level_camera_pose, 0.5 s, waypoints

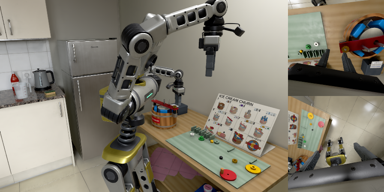R 240 137 733, 0 100 0, -38 0 -93, 110. L 234 491 1373, 0 100 0, -23 0 97, 40. Base. Camera 712, -1 30 95, 100 2 0
R560534433500600500462500407110 L558623593500600500477500597040 B500500500

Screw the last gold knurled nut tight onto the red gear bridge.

L582635555500600500456500590040
